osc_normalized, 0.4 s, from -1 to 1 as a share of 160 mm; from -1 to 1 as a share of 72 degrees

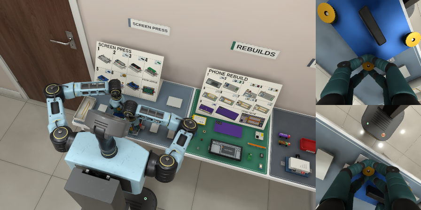R 339 17 49, 0 0 -100, -55 84 0, 0, tips 19 -2 130, 19 5 130, -19 7 130, -19 -5 130. L 441 137 50, 0 0 -100, -82 57 0, 0, tips 19 2 129, 19 -5 130, -19 -5 131, -19 6 131. Base. Camera -315 -275 1399, 53 12 -84, 27 -96 3

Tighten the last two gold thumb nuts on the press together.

[-0.001, 0.000, 0.004, 0.000, 0.001, 0.158, 0.81, 0.001, -0.125, 0.034, 0.000, 0.138, 0.047, 0.000, 0.122, 0.043, 0.000, -0.130, 0.043, -0.001, -0.003, 0.000, -0.001, 0.001, 0.161, 0.81, 0.003, 0.116, 0.028, 0.000, -0.137, 0.045, 0.000, -0.138, 0.039, 0.000, 0.139, 0.044, 0.000, 0.000, 0.000]
